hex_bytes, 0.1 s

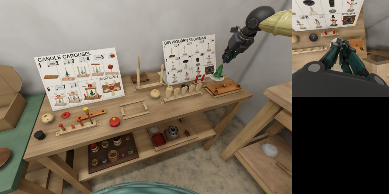R 448 328 675, 2 90 43, 100 1 -7, 6. Base. Head 3 43. Camera 1391, 0 68 73, 100 0 0

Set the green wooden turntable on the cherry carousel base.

82690E840800800800FF4800800800800800
